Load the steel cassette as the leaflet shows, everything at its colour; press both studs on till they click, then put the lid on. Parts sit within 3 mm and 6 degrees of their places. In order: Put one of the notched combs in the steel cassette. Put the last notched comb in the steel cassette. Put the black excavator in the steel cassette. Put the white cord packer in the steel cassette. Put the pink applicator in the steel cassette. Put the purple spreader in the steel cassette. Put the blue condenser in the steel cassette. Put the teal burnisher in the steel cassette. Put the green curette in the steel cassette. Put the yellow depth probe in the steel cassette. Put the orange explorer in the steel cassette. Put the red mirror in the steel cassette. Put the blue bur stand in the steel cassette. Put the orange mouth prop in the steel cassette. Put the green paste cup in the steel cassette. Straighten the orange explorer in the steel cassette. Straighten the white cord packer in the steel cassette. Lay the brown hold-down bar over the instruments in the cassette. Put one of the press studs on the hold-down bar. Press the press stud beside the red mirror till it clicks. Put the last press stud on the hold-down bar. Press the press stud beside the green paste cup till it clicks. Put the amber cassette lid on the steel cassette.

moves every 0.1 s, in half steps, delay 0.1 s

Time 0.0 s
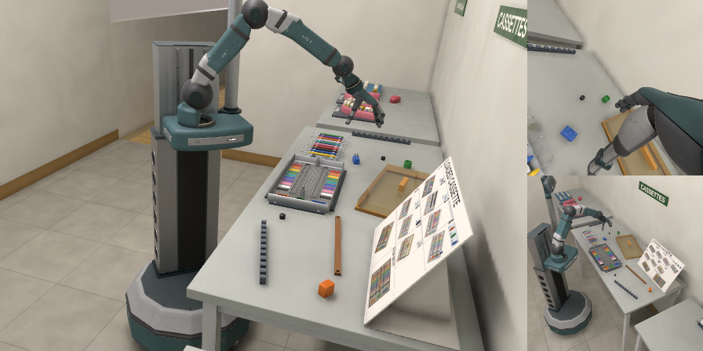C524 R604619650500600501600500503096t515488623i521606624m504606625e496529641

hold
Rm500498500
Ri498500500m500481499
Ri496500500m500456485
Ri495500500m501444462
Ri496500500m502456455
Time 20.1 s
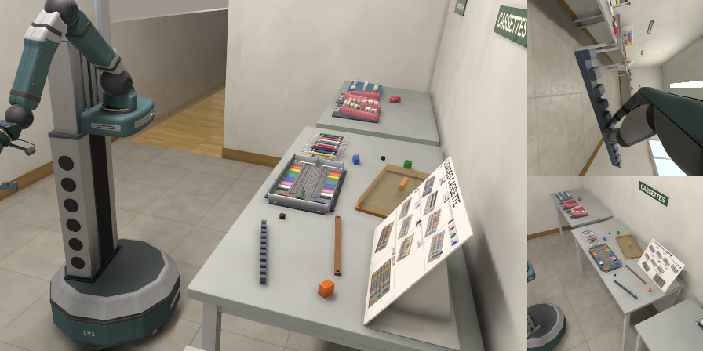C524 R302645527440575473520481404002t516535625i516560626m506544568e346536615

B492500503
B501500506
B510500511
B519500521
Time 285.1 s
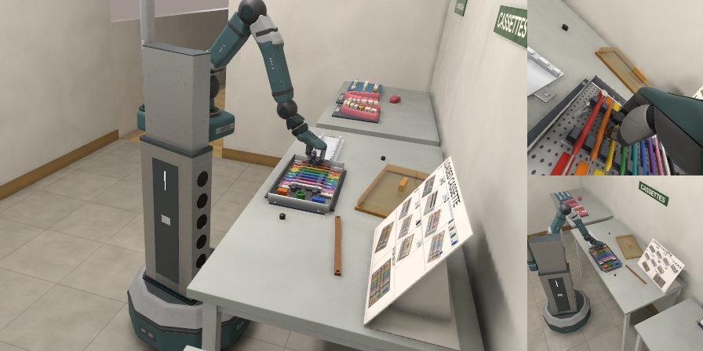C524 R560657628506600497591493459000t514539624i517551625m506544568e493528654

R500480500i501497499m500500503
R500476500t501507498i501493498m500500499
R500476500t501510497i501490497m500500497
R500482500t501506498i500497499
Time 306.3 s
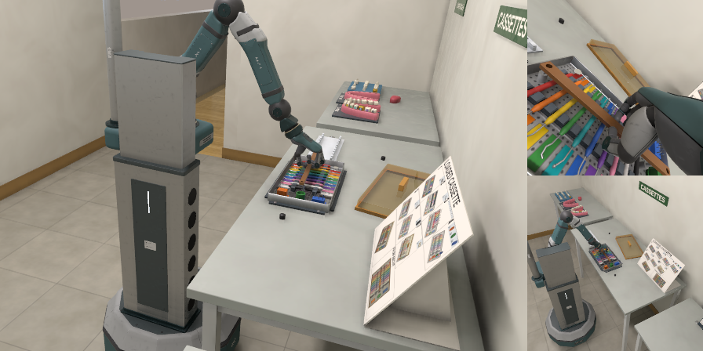C524 R552652607504600499596496473005t518532607i519560608m507544568e475526622

B518500497
hold
hold
hold
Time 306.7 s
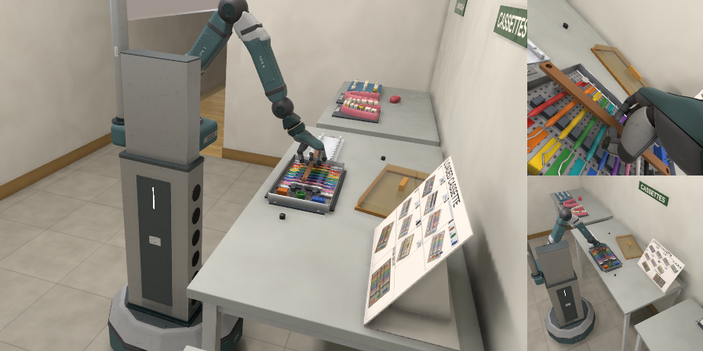C524 R554652612504600499596496472005t518532607i519560608m507544568e477526630

hold
hold
hold
hold
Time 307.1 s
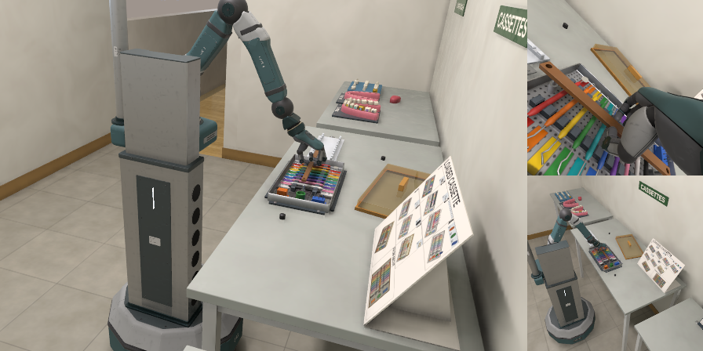C524 R554652612504600500596496472005t518532607i519560608m507544568e477526629

R501502493500502503500
R503504489501502504500
R504504484501504504500
R504502487501504504500
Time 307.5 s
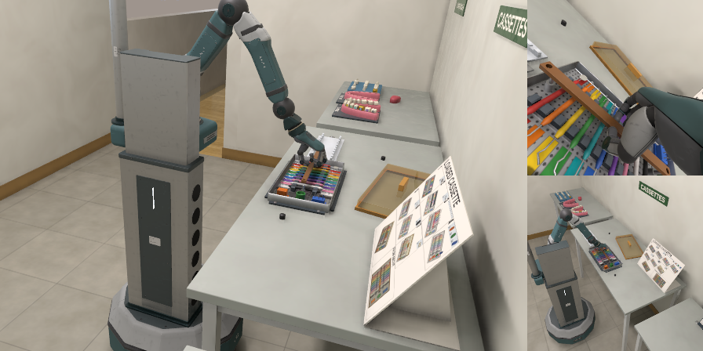C524 R554652610502600500596498471005t518532607i519560608m507544568e478527629

R503502492
hold
R499500499
hold
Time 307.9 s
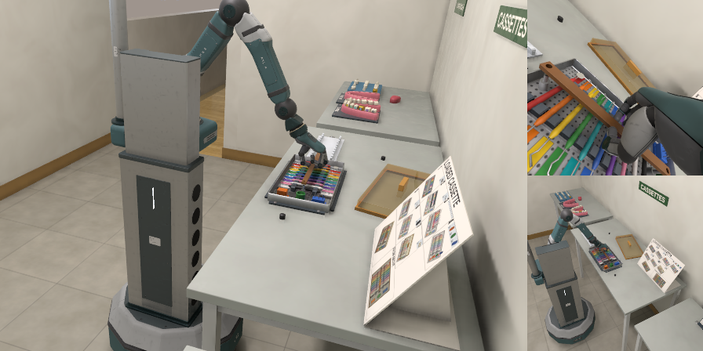C524 R555653609500600501595500470005t518532607i519560608m507544568e479527628

hold
hold
R500502500500500503500
R500506500
R500510500500500503500
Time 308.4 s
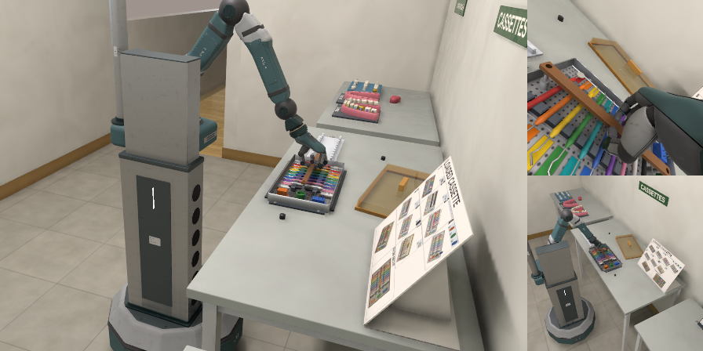C524 R554653609499600501595501470005t518532607i519560608m507544568e479527628

R500512500
R500512500
R500510500
R500506500
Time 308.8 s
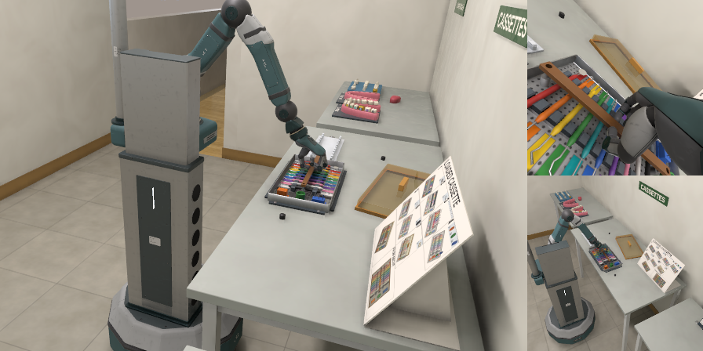C524 R554656609498600501595502470005t518532607i519560608m507544568e481528627

hold
hold
R500506500
R500512500
R501514501
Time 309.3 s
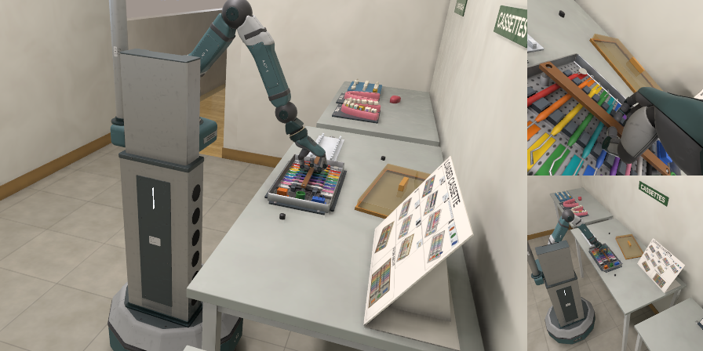C524 R554657609498600501595502470005t518532607i519560608m507544568e481529627

R501512501
R500508500
hold
hold
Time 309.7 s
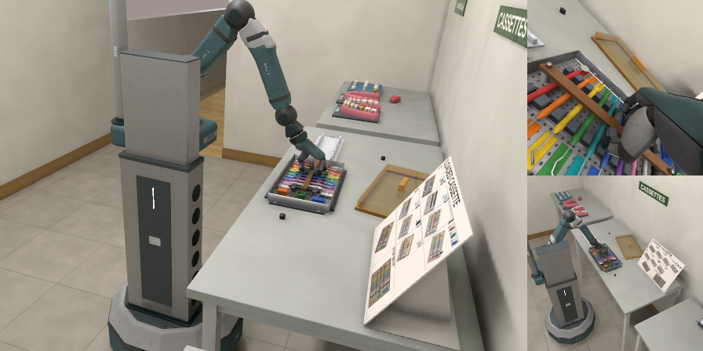C524 R555659609498600501595502470005t518532607i519560608m507544568e483530627

Rt501501499i500498499
Rt500501500i500499500
Rt500499500i500501500
Rt500497500i500503500
Rt500494500i500505500
Rt499494500i499507499m500500503
Rt499498500i499505500m500499504
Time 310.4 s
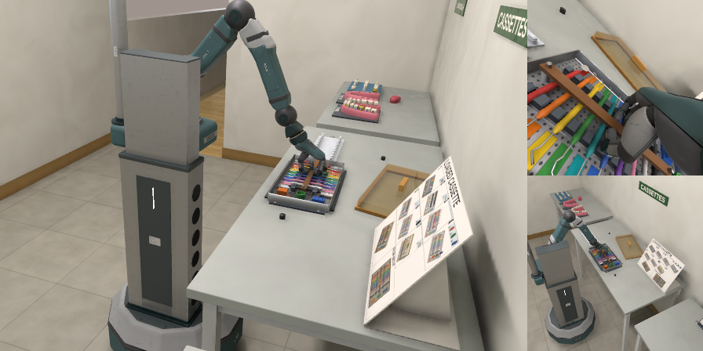C524 R555659609498600501595502470011t518528607i518563608m507544568e483530626

Ri499502500m500499505
R500498500
R499488501m500500502
R499476501
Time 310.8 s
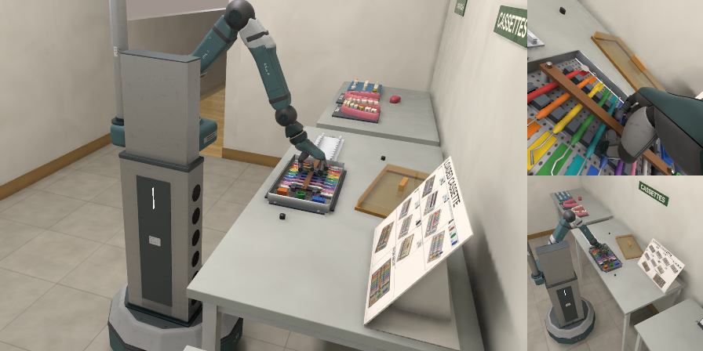C524 R555659609498600501595502470013t517527607i517567608m507543573e483530627

R500464500
R500458500m500500501
R500460500
R500470500
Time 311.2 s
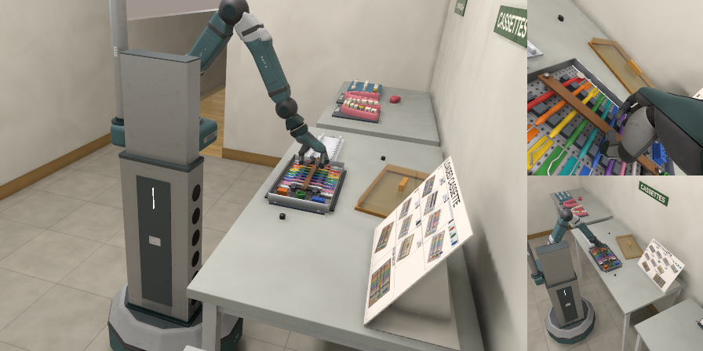C524 R554651609499600501595502470013t517527607i517567608m507543574e478527628

R501484499
R500494500
hold
hold
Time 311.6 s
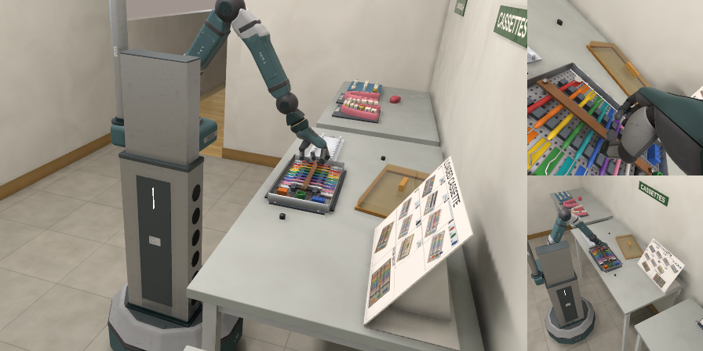C524 R554648609498600501595502470013t517527607i517567608m507543574e475525629

hold
Rt500497504i499504506m499500504
Rt501487513i499516515m499502520
Rt501475517i501530516m498522542
Rt501468513i503533509m498555546
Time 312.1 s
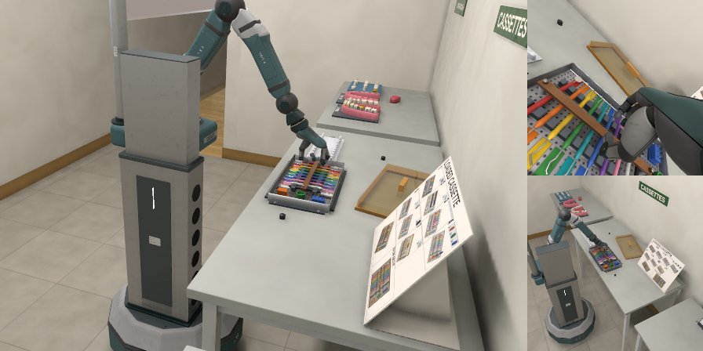C524 R554648609498600501595502470024t518521615i516576619m506543586e475525629

Rt498473505i505523502m499555531
Rm500542511
Rt497492498m500521500
hold
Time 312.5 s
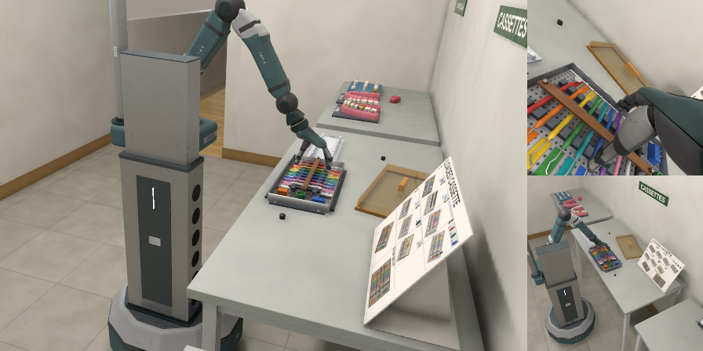C524 R554648609498600501595502470096t516490624i521606624m504600626e475525629

hold
R517500508500496500500t500510501i500495501m500494500
R535502518500494500500t500517501i500488501m500488500
R559502531499490499500t500516501i500486501m500488500
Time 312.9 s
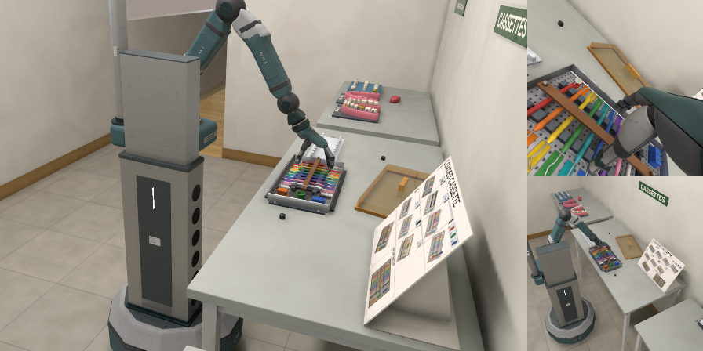C524 R557648610498600501596502471095t515492624i521602625m504603625e476526629

R576502539500488497500t500512500i500489500m500489500
R591502548500486497500t500513500i500489500m500488500
R598502552500486497500t500514500i500489500m500488500
R601502555499486496500t500514500i500489500m500488500
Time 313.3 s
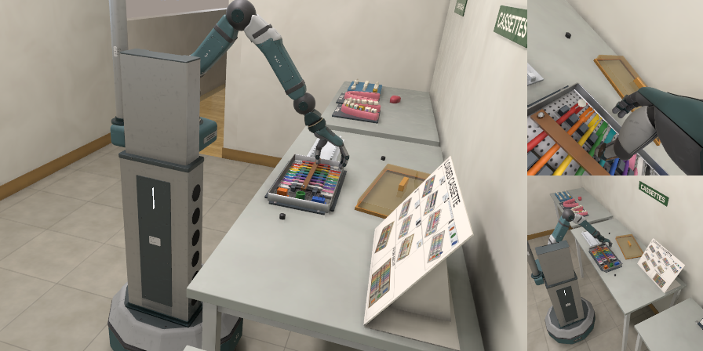C524 R573649618499600500598501480062t515510624i521587626m504588626e484530631

R602500556499486496500t500511500i500489500m500488500
R602500556500488497500t500508500i500488500m500488500
R601502555500488497500t500499500i500498500m500499500
R599502553500490494500t500502499i500497499m500499499
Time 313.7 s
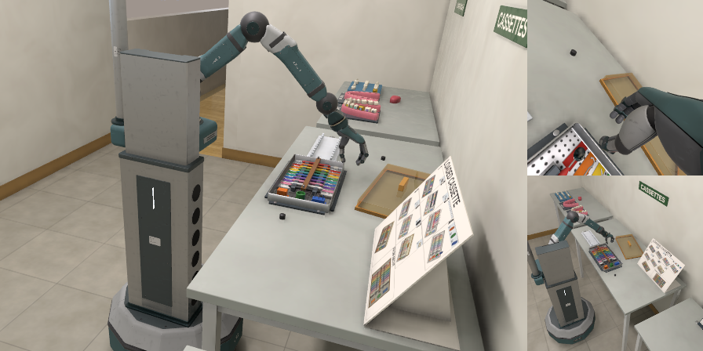C524 R594649628501600500599499489035t515523624i521573626m504573626e496539634

R601502555500490494500t500499500i500498500m500499500
R602502553500490494500t500503499i500495499m500496499
R601502552500492497500t500502500i500496500
R592500549500492497500i500498500m500496500
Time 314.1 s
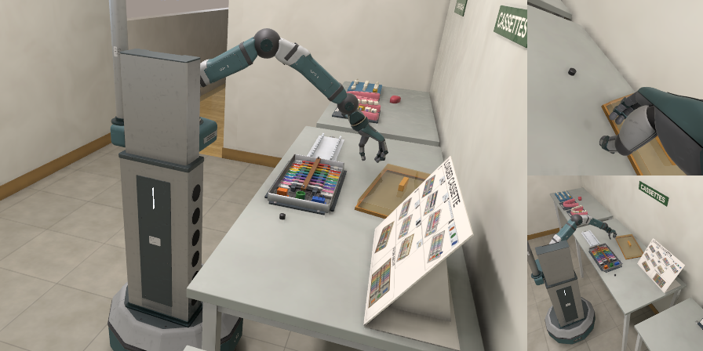C524 R616649639503600500600497497033t515523624i521570625m504572625e507552638

R582500545501494496500m500500501
R562500534500496494500m500498500
R544500524500496497500t500502500i500498500m500500499
R523500511500498497500t500499500i501500500m500499500
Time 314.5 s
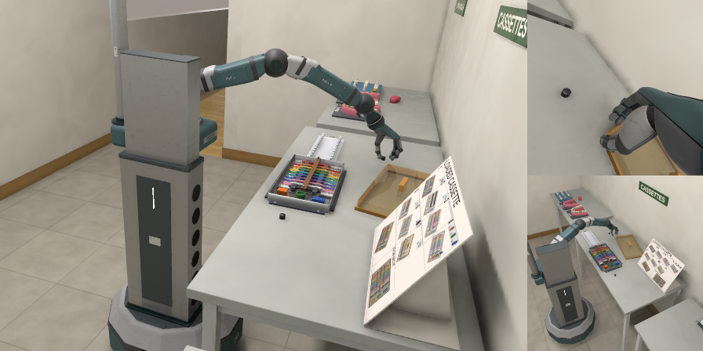C524 R631650647504600500600496501030t515524624i521569625m504570625e516568641

Rt500502500i500498500m500499500
Rt500499500i500501500
R500498500
hold
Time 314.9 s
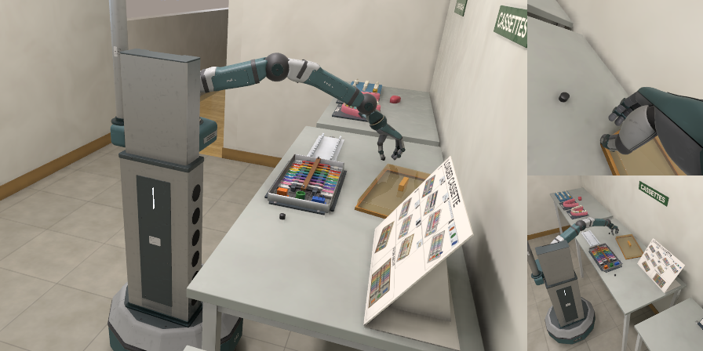C524 R633650648505600500600495501029t515525624i521568625m504569625e517572642

Ri500501500 B501500500
B510500504
B524500510
B537501516
B540501517
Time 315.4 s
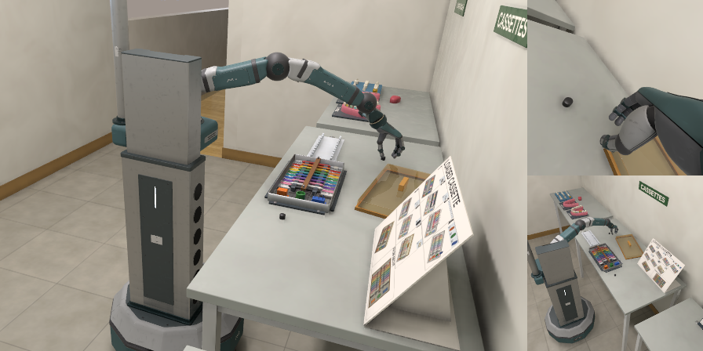C524 R634649653505600501600495503030t515524624i521569625m504569625e519572647

B532500513
B517500505
hold
hold
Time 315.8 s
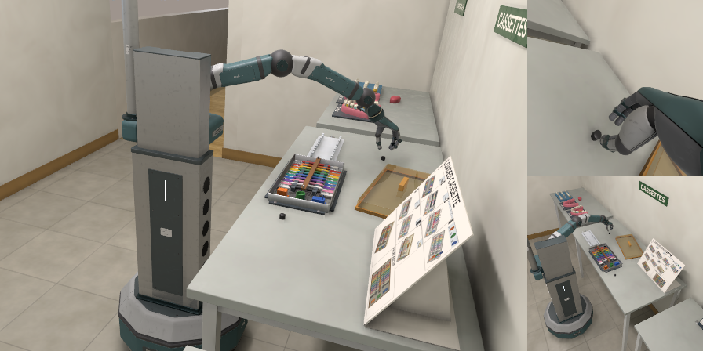C524 R638650674505600500600495506030t515524624i521569625m504569625e522572663

hold
hold
hold
hold
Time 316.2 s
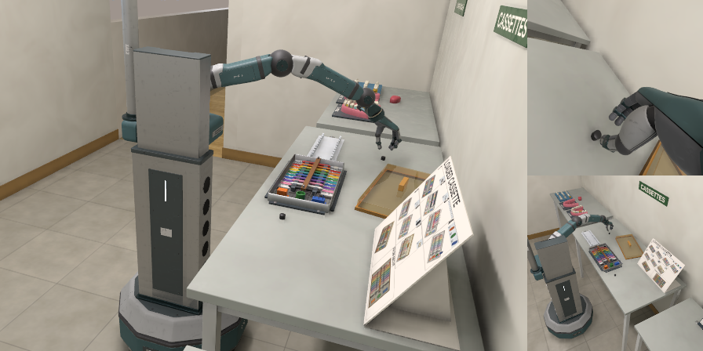C524 R637650674505600500600495506030t515524624i521569625m504569625e522572663

R499514501
R499530504
R499542504
R497544503
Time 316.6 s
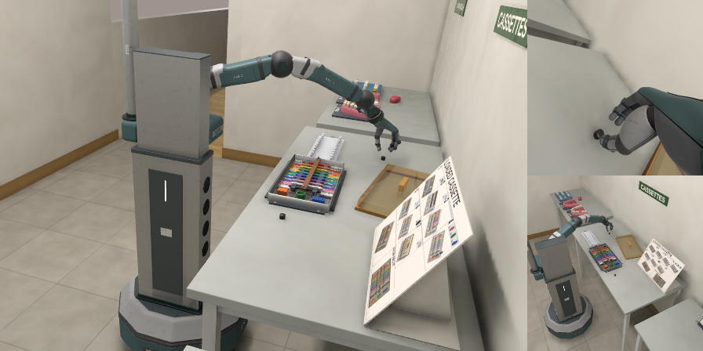C524 R637653674505600500600495507030t515524624i521569625m504569625e522573663

R499540501
R499528501
R500514500
R500504500
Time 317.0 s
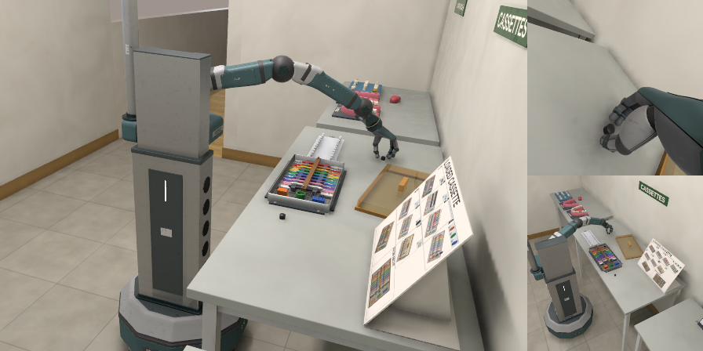C524 R637661675505600501600495507030t515524624i521569625m504569625e523577663

hold
Rt500504500i500495500m500496500
hold
Ri500495500m500496500
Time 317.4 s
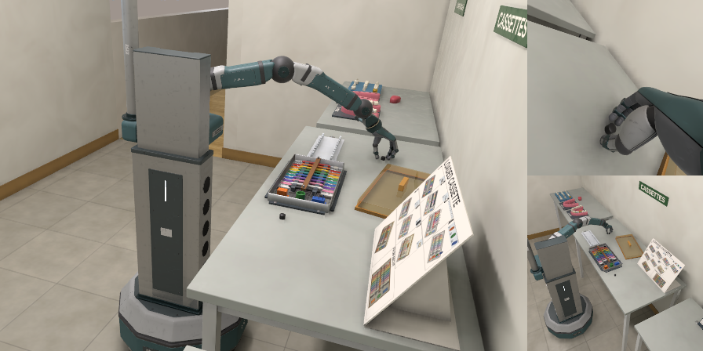C524 R637661675505600501600495507027t516525624i521567625m504567625e524578663

Rt500503500i500495500m500496500
Rt499503500i500495500m500496500
Ri500495500m500496500
Rt500503500i500495500m500496500
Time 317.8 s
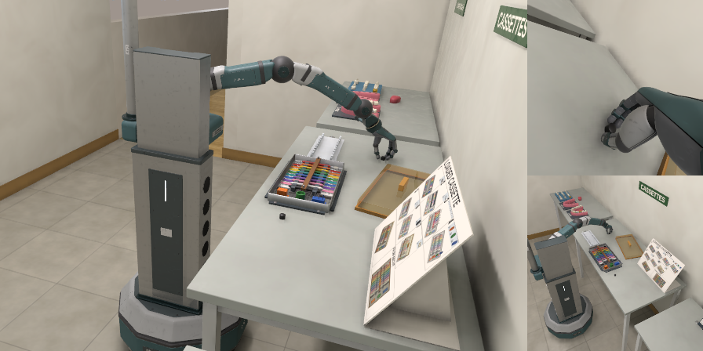C524 R637661675505600501600495507018t515529624i521561625m504563625e524578663

Rt500504500i500495500m500496500
Ri500495500m500496500
Rt500499500i500499499m500496500
Rt500501500i500498499m500501500
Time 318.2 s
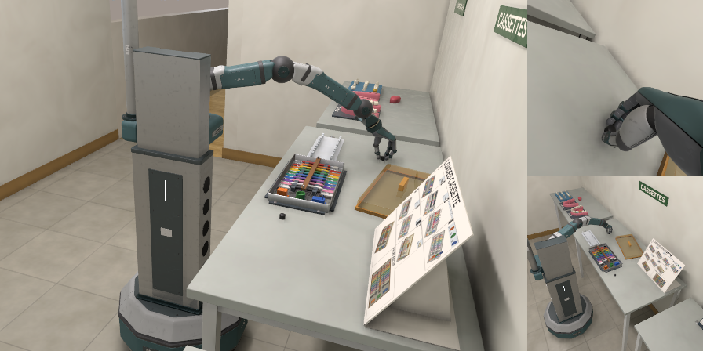C524 R637661675505600501600495507013t515530624i521557626m504559625e524578663

Rt500507498i500495498m500499499
Rt501514496i499491497m500498498
Rt501517495i499489496m500495498
hold
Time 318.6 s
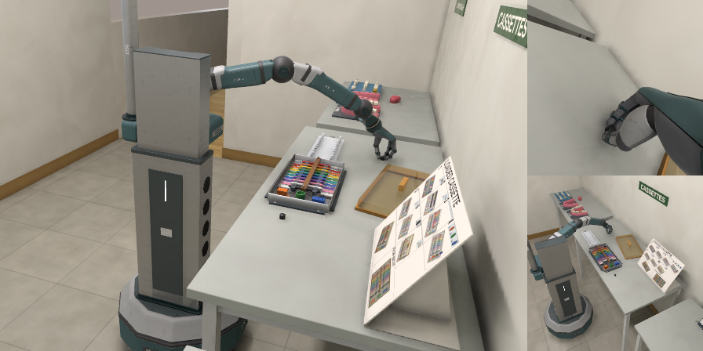C524 R637661675505600501600495507010t515532624i521556625m504558625e524578663

hold
R500484500t502514496
R496466499
R476452490
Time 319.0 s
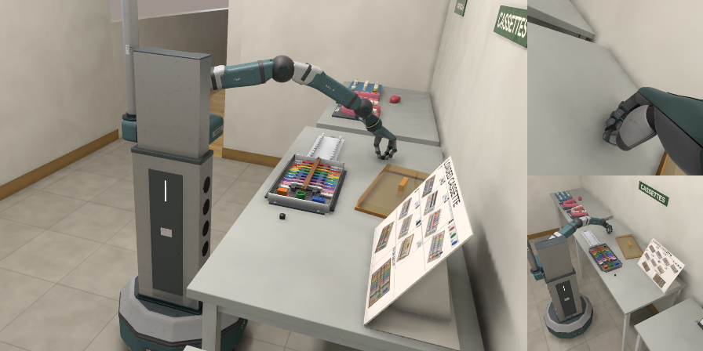C524 R637659675505600501600495507009t515533624i521555625m504558625e523577663

R452450477500502500500
R426462466500504500500
R407480458500506500500
R398492455500506503500
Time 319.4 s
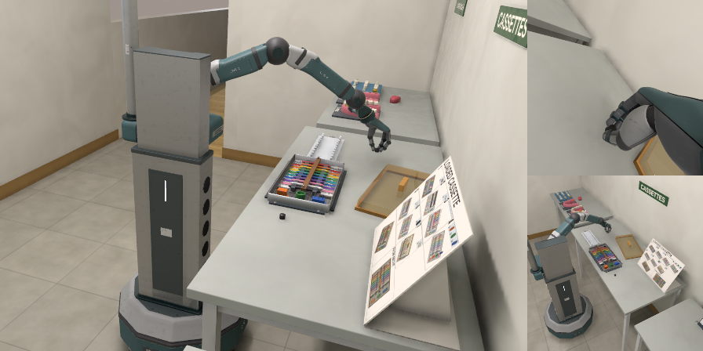C524 R625651670506600500600494505009t515533624i521555625m504558625e517561661

R397494454500508503500
R398494452500508503500
R397494451500508500500
R398492452499508501500
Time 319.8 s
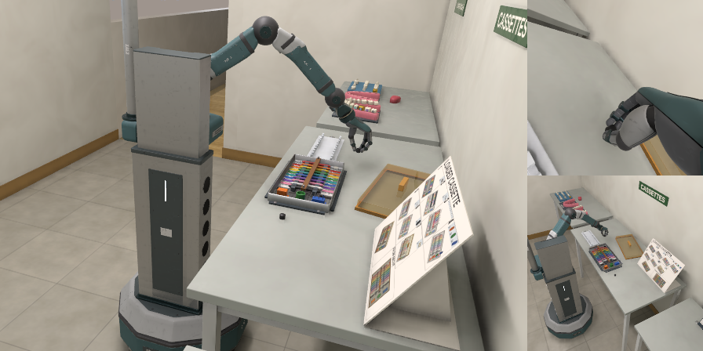C524 R604649661506600500600494499009t515533624i521555625m504558625e505544658

R398492452500510503500
R398494452500510503500
R399494451499510501500
R407494455499510501500
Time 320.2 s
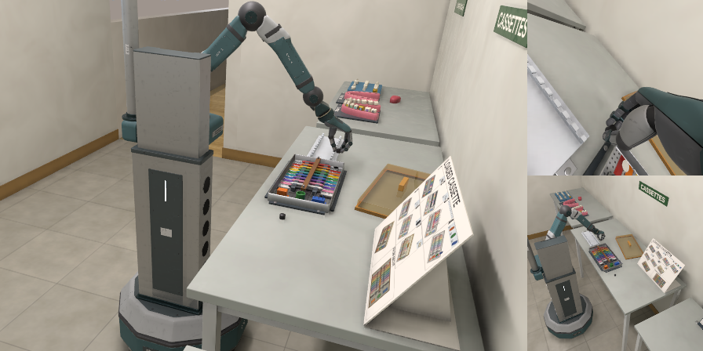C524 R582648651506600500600494493009t515533624i521555625m504558625e493532654

R416494459500510503500
R438496469500508503500
R458498477500506500500i499491497m501494498
R480498486500504500500
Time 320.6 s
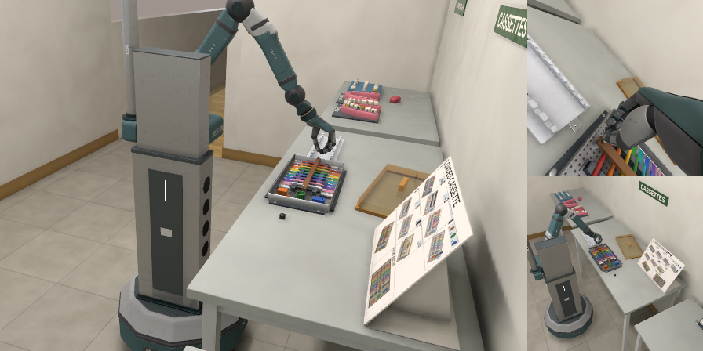C524 R567646644506600500599494486009t515533624i521555625m504558625e483526652

R493500493
hold
hold
R500510500t501510497i500493497m500496497
R499520501i500494498m500496498
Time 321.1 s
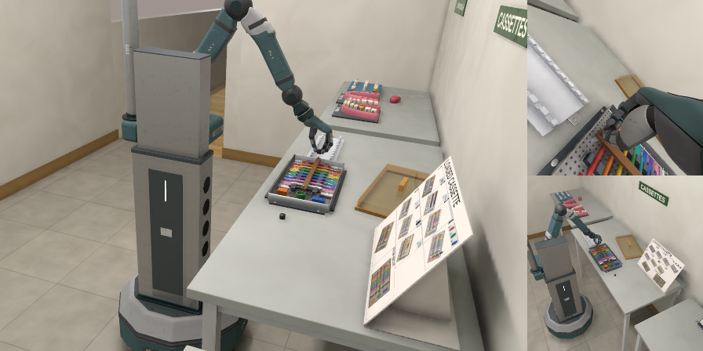C524 R565646643506600500599494485009t515533624i521555625m504558625e481525652

R499522501t501509497
R500518500
R500514500
R500512500
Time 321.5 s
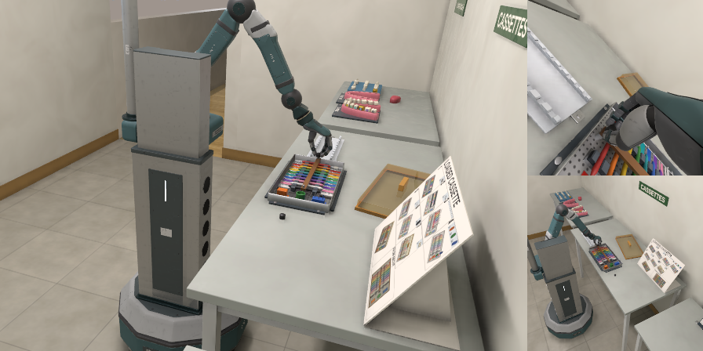C524 R565650643506600500599494485010t515532624i521555625m504558625e484527651

R500508500
hold
hold
Rt501505499i499497499m500498499
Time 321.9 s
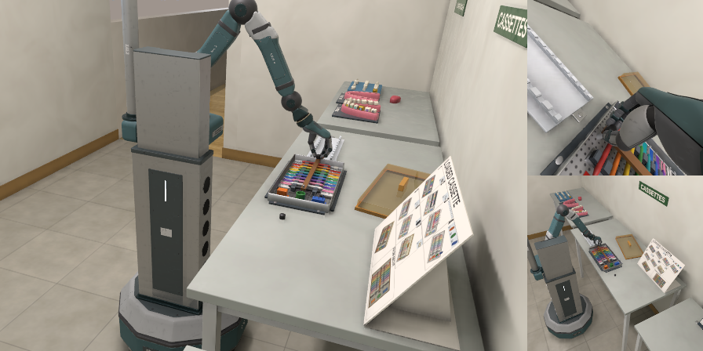C524 R565652643506600500599494485009t515533624i522555625m504558625e485527651

Rt499500500i500499500m500499500
Rt500498500i500502500m500502500
Rt500496500i500504500m500505500
Rt500493500i500511499m500508500
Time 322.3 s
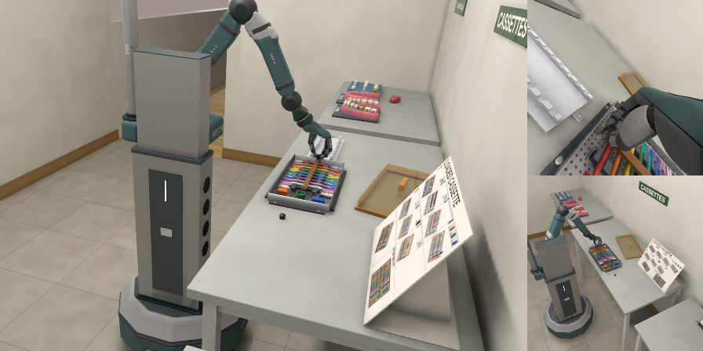C524 R565652643506600500599494485012t516531624i522557626m504559625e485527651

Ri500512499m500507500
Rt500498500i500508499
Ri500502500m500501500
R500496500
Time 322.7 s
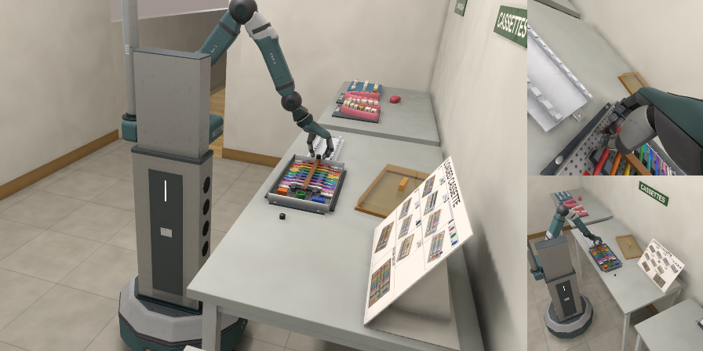C524 R565652643506600500599494485027t515525624i522568625m504567625e485527651

R500486500
R500480500
R501478499
R501484499
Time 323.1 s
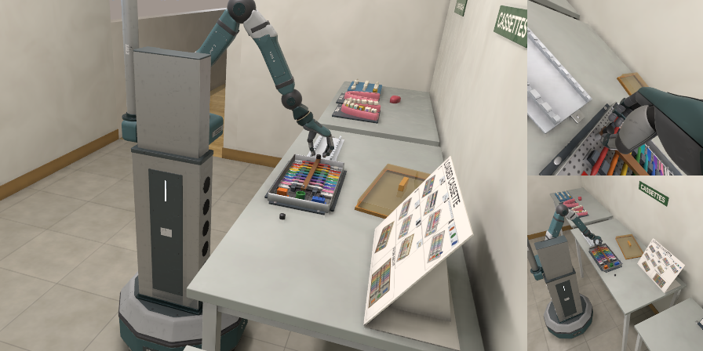C524 R565650643506600500599494485025t516526624i521567625m504567625e483526651

R500492497
hold
hold
Rt500504500i500496500m500496500
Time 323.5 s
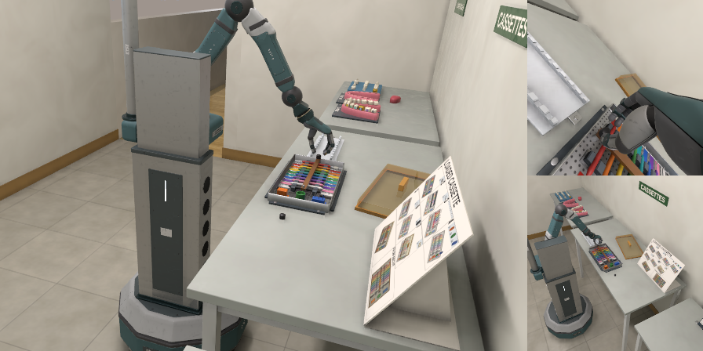C524 R565647643506600499599494485025t516526624i521567625m504567625e482525651

hold
Rm500495500
Rt499503500i500496500m500495500
Ri500496500m500495500
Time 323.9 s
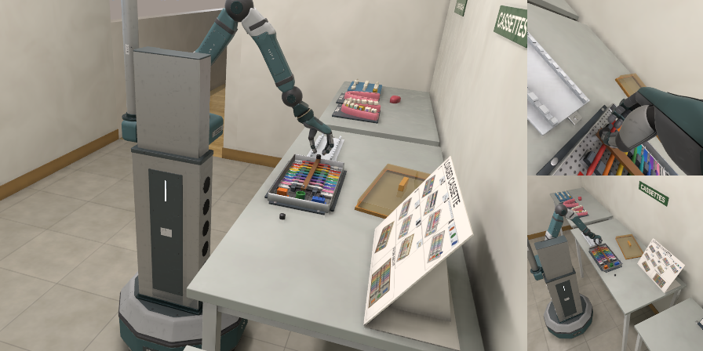C524 R565647643506600499599494485018t516530624i521563625m504562625e482525651

Rt500503500m500495500
Rt500503500i500496500m500495500
Rt500503500i500496500m500495500
Rt500503500i500496500m500495500
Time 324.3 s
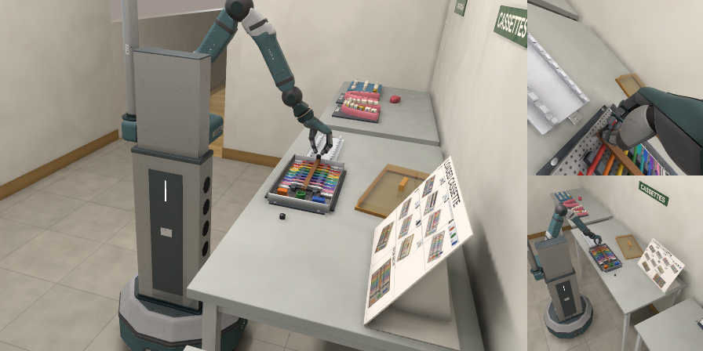C524 R565647643506600499599494485009t515533624i521559625m504556625e482525651

Rt500503500i500496500m500495500
Rt500503500i500496500
Rt500503500i500495500
Ri499498499m500499499
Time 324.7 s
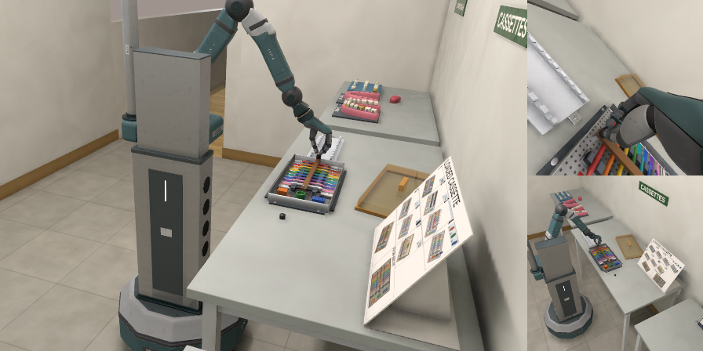C524 R565647643506600499599494485001t515537624i521554625m504551625e482525651

Rt501515495i499490496m500494497
R500504500t503529486i498482490m501490494
R500514500t505537478i498476486m501487493
R500522500t505529484i498480489m501491495
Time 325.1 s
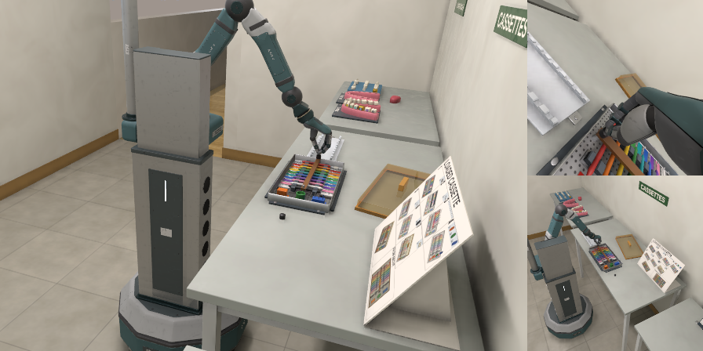C524 R565648643506600499599494485000t515543622i521550624m504547623e482526651

R500524500t503519490i499486493m500495497
R500532500t503512494i499490495m500496498
R500542500500500503500t502507497i501491496m500498500
R499544499m500499500
